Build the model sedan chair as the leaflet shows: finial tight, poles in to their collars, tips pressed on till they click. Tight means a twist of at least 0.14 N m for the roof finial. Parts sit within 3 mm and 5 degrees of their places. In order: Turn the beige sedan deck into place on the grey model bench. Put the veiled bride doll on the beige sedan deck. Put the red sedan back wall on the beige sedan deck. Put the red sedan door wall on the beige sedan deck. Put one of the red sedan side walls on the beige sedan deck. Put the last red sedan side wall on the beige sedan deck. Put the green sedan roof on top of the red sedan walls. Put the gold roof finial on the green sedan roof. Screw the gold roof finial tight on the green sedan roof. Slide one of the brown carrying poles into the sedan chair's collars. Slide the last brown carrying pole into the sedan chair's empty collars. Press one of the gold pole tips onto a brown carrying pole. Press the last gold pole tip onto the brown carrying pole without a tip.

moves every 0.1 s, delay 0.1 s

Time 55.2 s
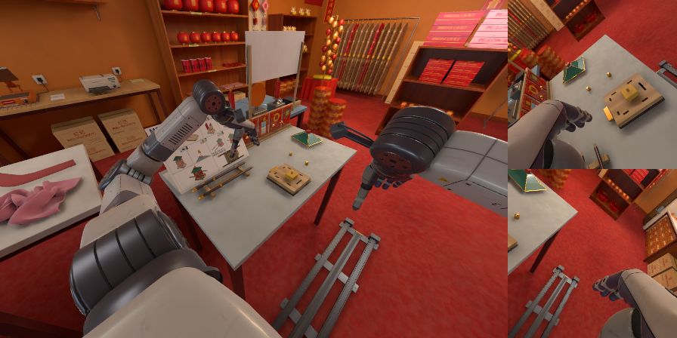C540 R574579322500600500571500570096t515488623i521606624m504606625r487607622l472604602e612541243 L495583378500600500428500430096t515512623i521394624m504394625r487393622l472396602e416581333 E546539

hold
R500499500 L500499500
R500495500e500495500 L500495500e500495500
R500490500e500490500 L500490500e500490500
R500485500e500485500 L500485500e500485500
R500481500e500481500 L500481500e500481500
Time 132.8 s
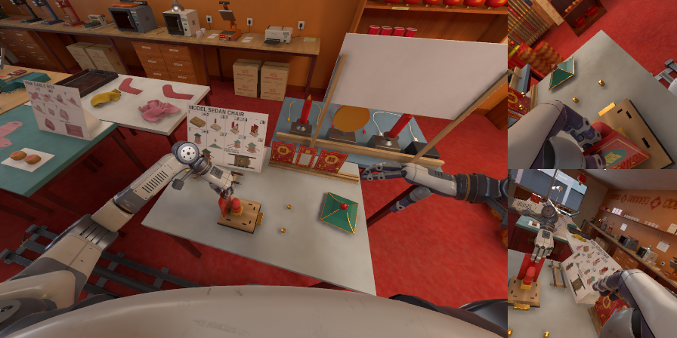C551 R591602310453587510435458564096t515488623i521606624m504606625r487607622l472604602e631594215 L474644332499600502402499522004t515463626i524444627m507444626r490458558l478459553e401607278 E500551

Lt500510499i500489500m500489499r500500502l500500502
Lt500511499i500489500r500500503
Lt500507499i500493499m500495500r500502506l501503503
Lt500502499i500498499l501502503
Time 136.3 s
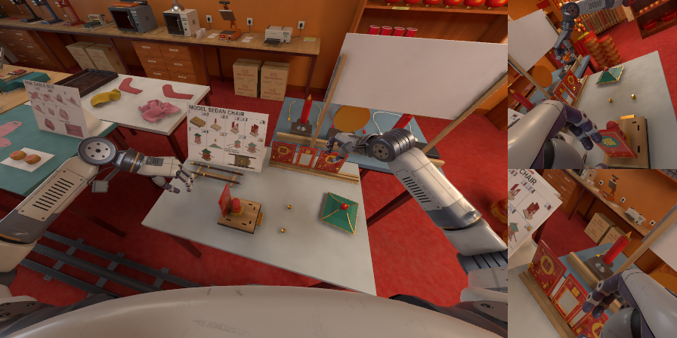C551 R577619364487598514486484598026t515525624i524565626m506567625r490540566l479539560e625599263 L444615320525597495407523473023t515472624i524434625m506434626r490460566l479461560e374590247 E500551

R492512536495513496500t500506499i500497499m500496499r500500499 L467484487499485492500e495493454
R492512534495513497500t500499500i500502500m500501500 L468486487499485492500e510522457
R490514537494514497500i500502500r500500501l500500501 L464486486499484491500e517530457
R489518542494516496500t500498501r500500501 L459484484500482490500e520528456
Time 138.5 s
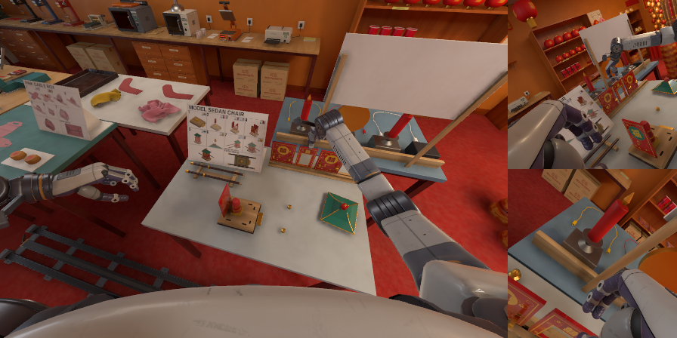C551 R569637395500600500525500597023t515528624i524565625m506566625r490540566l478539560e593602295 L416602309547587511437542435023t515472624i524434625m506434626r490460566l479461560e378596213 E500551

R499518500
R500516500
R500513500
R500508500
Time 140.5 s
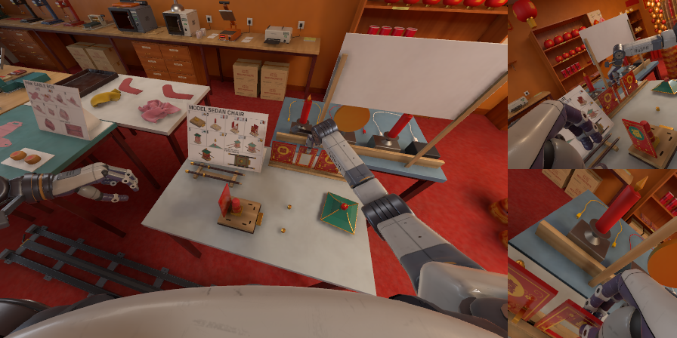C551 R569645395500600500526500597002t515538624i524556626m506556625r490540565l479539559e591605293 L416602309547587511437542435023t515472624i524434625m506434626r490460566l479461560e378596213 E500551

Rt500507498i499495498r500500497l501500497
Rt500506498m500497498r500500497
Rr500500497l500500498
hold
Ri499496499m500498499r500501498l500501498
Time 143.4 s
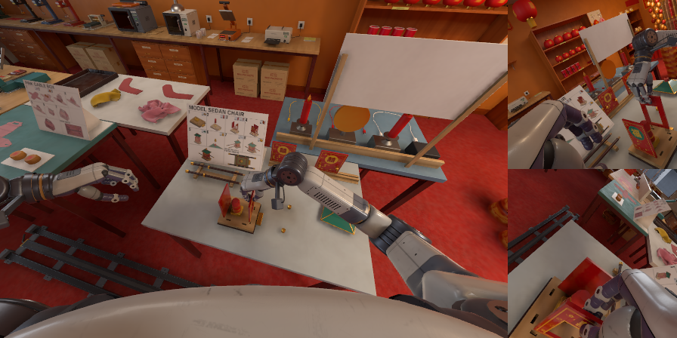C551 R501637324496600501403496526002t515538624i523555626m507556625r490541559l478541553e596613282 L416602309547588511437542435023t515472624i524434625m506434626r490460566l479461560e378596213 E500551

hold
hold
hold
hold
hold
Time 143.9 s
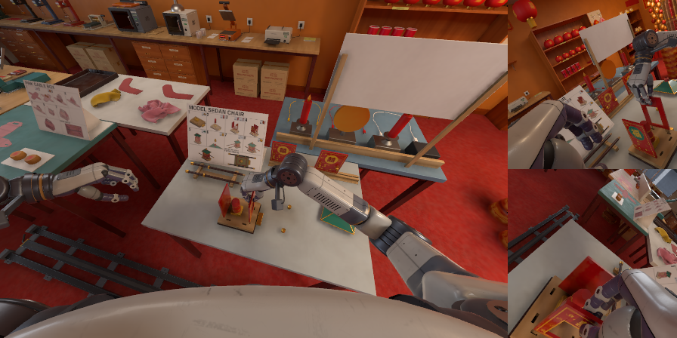C551 R501638324496600501403496526002t515538624i523555626m507556625r490542558l478541553e596613282 L416602309547587511437542435023t515472624i524434625m506434626r490460566l479461560e378596213 E500551

R499499500
hold
hold
hold
R500502501498502500500
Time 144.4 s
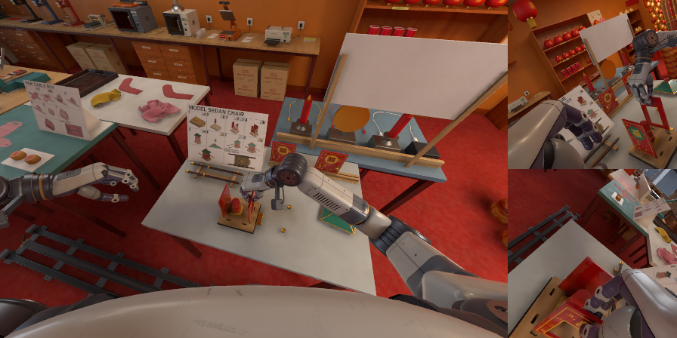C551 R501637324496600501403496526002t515538624i523555626m507556625r490542558l478541553e596613282 L416602309547587511437542435023t515472624i524434625m506434626r490460566l479461560e378596213 E500551

R501504501497503500500
R501504501497503500500
R500503501499502500500
hold
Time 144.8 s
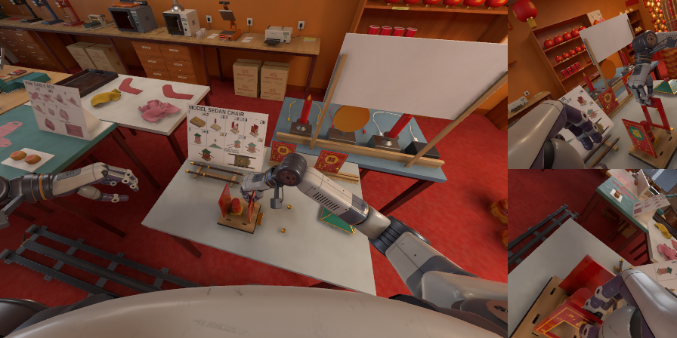C551 R501639324496600499404497529002t515538624i523555626m507556625r490542558l478541553e595613281 L416602309547587511437542435023t515472624i524434625m506434626r490460566l479461560e378596213 E500551

hold
hold
hold
R501502500500500499500
R501504500
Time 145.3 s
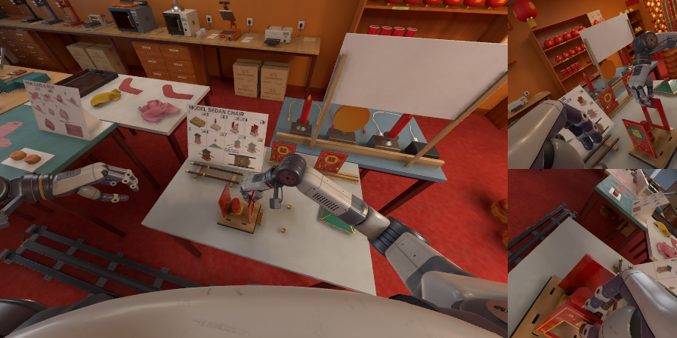C551 R501639324496600499405497530002t515538624i523555626m507556625r490542558l478541553e595614281 L416602309547587511437542435023t515472624i524434625m506434626r490460566l479461560e378596213 E500551

R500505500
R500505500
R500505500
R500505500
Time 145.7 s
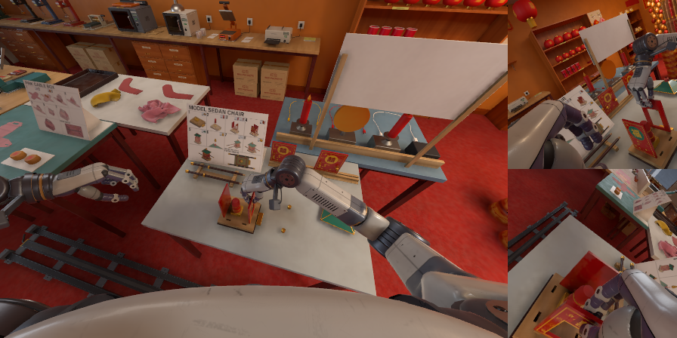C551 R501641324497600499404498529002t515538624i523555626m507556625r490542558l478541553e595614281 L416602309547587511437542435023t515472624i524434625m506434626r490460566l479461560e378596213 E500551

R500505500
R500505500
R500505500
R500504500
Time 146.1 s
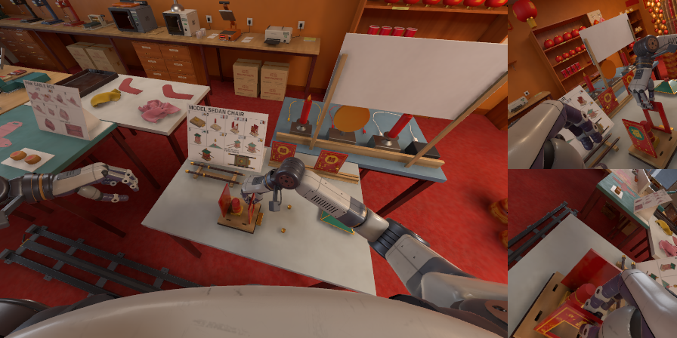C551 R501643324497600499404498530002t515538624i523555626m507556625r490542558l478541553e595614280 L416602309547587511437542435023t515472624i524434625m506434626r490460566l479461560e378596213 E500551

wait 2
Rt501505499i500497499m500498500
Rt500502500i500499500m500499500
Rt500499500i500501500m500501500
Rt500497500i500503500m500503500
Rt500495500i500505500m500506500
Rt500490500i500511500m500510500r500500502l500499502
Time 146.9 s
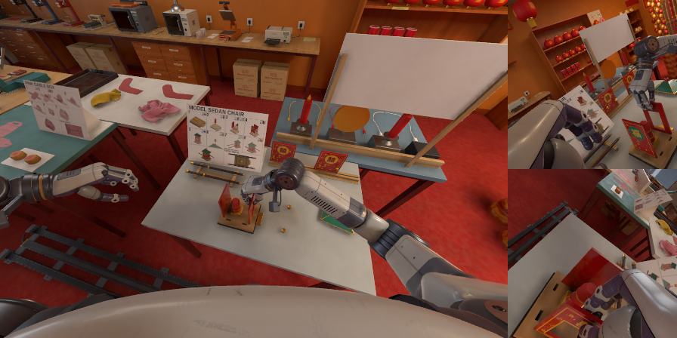C551 R501644324497600499404498530005t515537625i524557626m507558625r490542558l478541553e595615280 L416602309547587511437542435023t515472624i524434625m506434626r490460566l479461560e378596213 E500551

Ri500508500m500506500r500500504l500498503
Rt500495500r500499504l500499503
Rr500500503
Rr500500502l501500502
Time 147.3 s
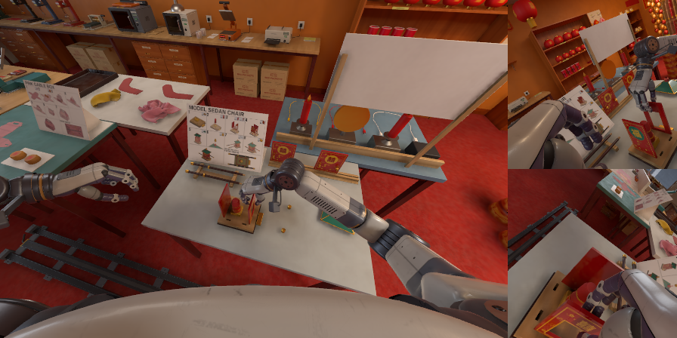C551 R501644324497600499404498530023t515528625i524566626m507566625r490542561l478539556e595615280 L416602309547587511437542435023t515472624i524434625m506434626r490460566l479461560e378596213 E500551

Rr500500502
Rr500500502
Rl500500502
Rr500499501
Rr500499501
Rr500499501
R501491500
R501475501r500500501
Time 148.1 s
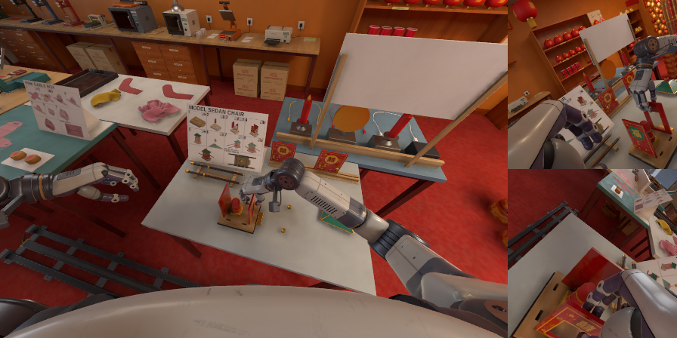C551 R501644324497600499404498530023t515528625i524566626m507565625r490541565l478539559e595615280 L416602309547587511437542435023t515472624i524434625m506434626r490460566l479461560e378596213 E500551

R503464505500502500500
R505467510500505500500
R510477519499511500500
R516486530499517500500
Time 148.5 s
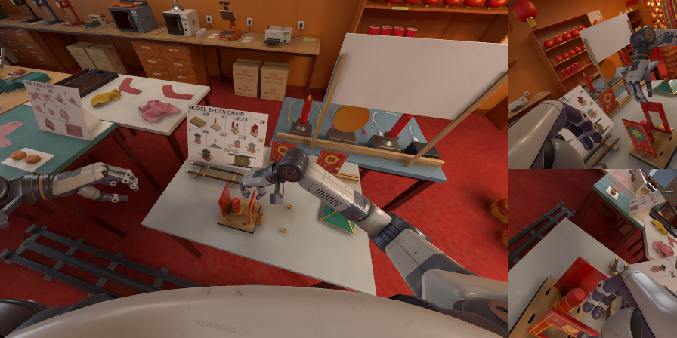C551 R503633326497600499405498532023t515528625i524566626m507565625r490540566l478539559e595612284 L416602309547587511437542435023t515472624i524434625m506434626r490460566l479461560e378596213 E500551

R521492541500523499500
R525498549500527499500
R527500555500531499500
R527502556500532499500
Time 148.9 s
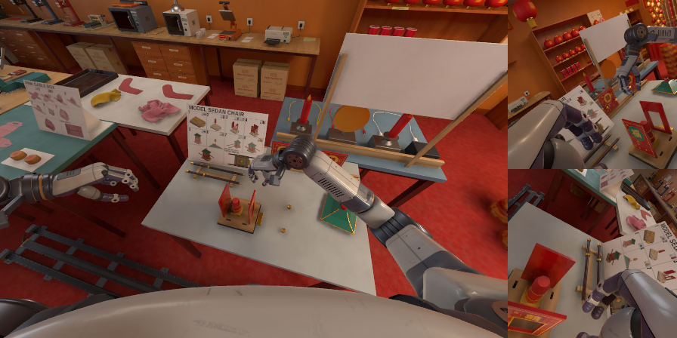C551 R510629340497600499418499557023t515528625i524566626m507565625r490541566l478539559e596610286 L416602309547588511437542435023t515472624i524434625m506434626r490460566l479461560e378596213 E500551

R527501556501532499500
R528502556501532499500
R528501557501532499500
R528501557500532499500
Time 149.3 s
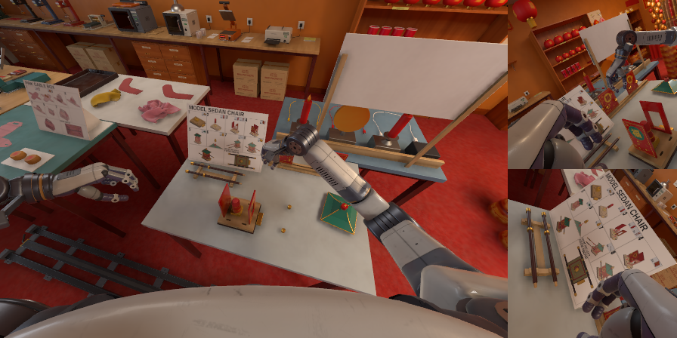C551 R520630362498600499449499586023t515528625i524566626m507565625r490541566l478539559e592608289 L416602309547588511437542435023t515472624i524434625m506434626r490460566l479461560e378596213 E500551

R528501557500532498500
R528502557500532498500
R526503553501530498500
R524505549501528499500
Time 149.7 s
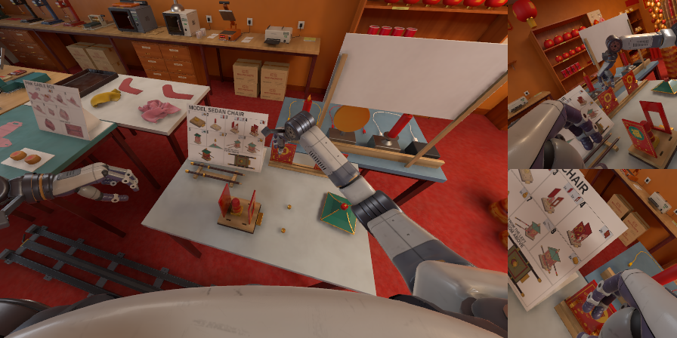C551 R531630384499600499489501599023t515528625i524566626m507565625r490541566l478539559e583605297 L416602309547588511437542435023t515472624i524434625m506434626r490460566l479461560e378596213 E500551

R520508540501523499500
R514510530501517499500
R509511519501511499500
R504509510
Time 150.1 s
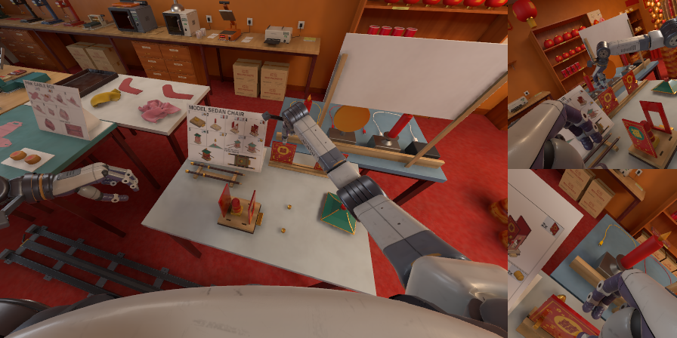C551 R539633400499600499520501598023t515528625i524566626m507565625r490541566l478539559e574599304 L416602309547588511437542435023t515472624i524434625m506434626r490460566l479461560e378596213 E500551

R501506503
R500503500
R500502500500500500500
hold
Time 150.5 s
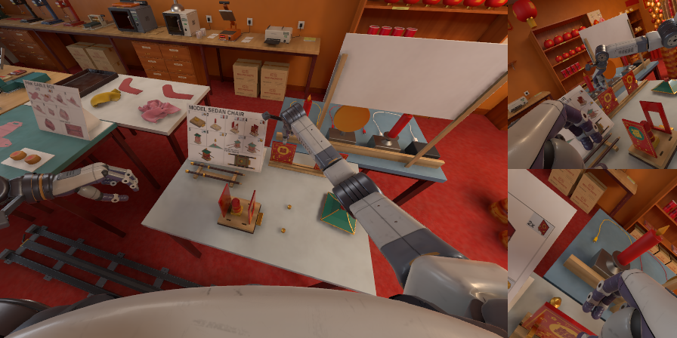C551 R540635403500600500525500597023t515528625i524566626m507565625r490541566l478539559e572598305 L416602309547588511437542435023t515472624i524434625m506434626r490460566l479461560e378596213 E500551

hold
R499507500
R499515499
R500520499
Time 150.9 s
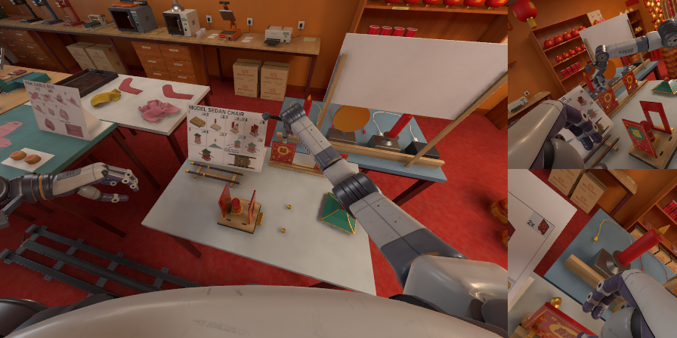C551 R540636403500600500525500597023t515528625i524566626m507565625r490541566l478539559e572598305 L416602309547587511437542435023t515472624i524434625m506434626r490460566l479461560e378596213 E500551

R500518500
R500515500
R500512500
R500508500500501500500
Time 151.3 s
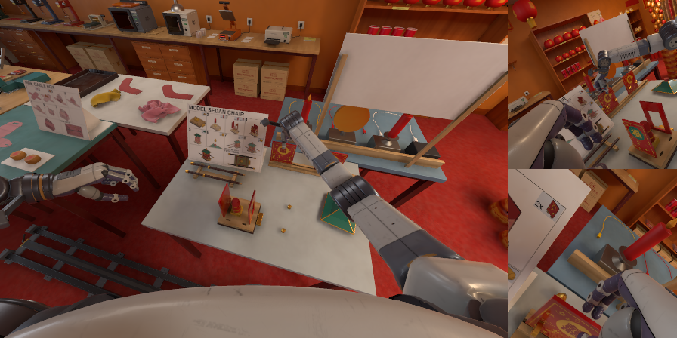C551 R540643403500600500525500597023t515528625i524566626m507565625r490541566l478539559e571600304 L416602309547588511437542435023t515472624i524434625m506434626r490460566l479461560e378596213 E500551

R500505500
hold
hold
Rt500507500i500494500m500495500
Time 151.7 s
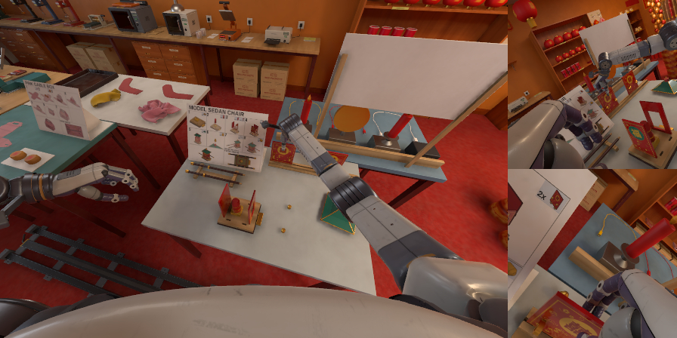C551 R540646403500600500526500597023t515528625i524566626m507565625r490541566l478539559e570601304 L416602309547587511437542435023t515472624i524434625m506434626r490460566l479461560e378596213 E500551

hold
Rt500507499i500494499m500495500
Rt500507499i500493499m500495500
Ri500494500m500495500
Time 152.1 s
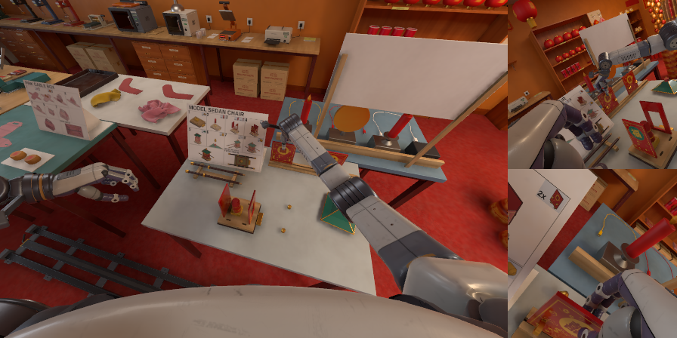C551 R540646403500600500526500597011t515534625i524560626m507561625r490541566l478539559e570601304 L416602309547587511437542435023t515472624i524434625m506434626r490460566l479461560e378596213 E500551

Rt500504500m500495500
Rt500499500i499500500m500495500
Rt500501500i500498500m500499500
Rt500506498i499496499m499498499r500500499l501500499
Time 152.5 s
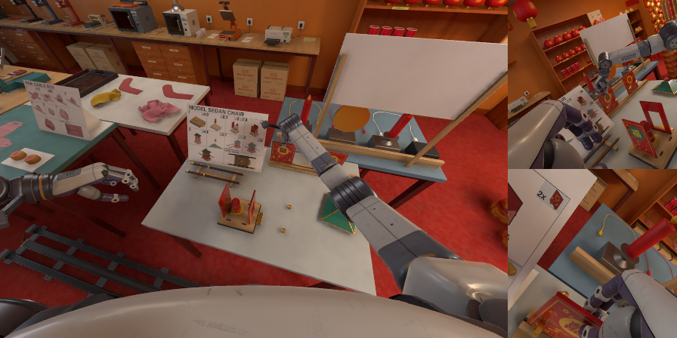C551 R540645403500600500526500597004t515536625i524556626m507555626r490541566l478539559e570601304 L416602309547587511437542435023t515472624i524434625m506434626r490460566l479461560e378596213 E500551

Rt501509497m499498498r500500497l501500497
Ri499495498m499497498
Rr500500497
Rr500500497l500500498
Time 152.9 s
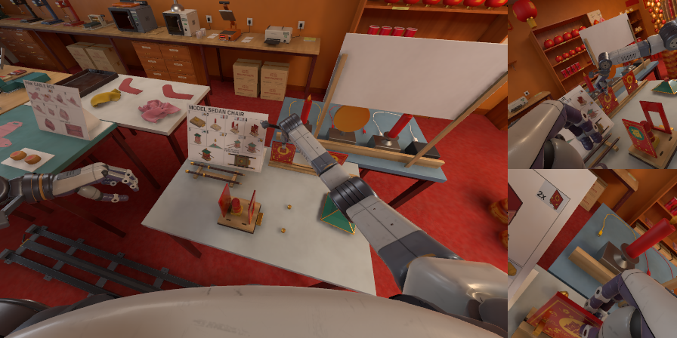C551 R540646403500600500526500597002t515538624i524555626m506555625r490540563l479540557e570601304 L416602309547587511437542435023t515472624i524434625m506434626r490460566l479461560e378596213 E500551

Rt500507498m500497499l500500498
hold
Rr500501498l500501498
Re506495502
Re511490505
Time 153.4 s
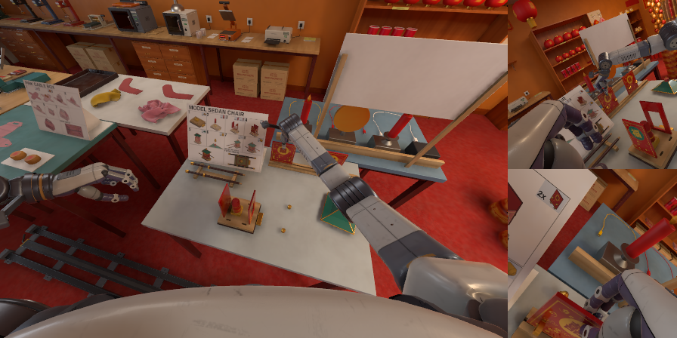C551 R540646403500600500526500597002t515538624i524555626m506555625r490540560l479540554e570601304 L416602309547587511437542435023t515472624i524434625m506434626r490460566l479461560e378596213 E500551

Rt501507498r500501498e515486507
R500500500e515485507
Re514483508
Re512482508
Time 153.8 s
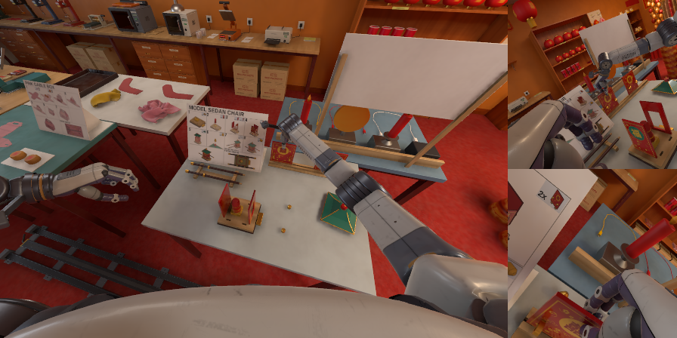C551 R540645403500600500526500597002t515538624i524555626m506555625r490542558l478541553e575596306 L416602309547587511437542435023t515472624i524434625m506434626r490460566l479461560e378596213 E500551

Re511481507
Re508485506
R501500500
hold
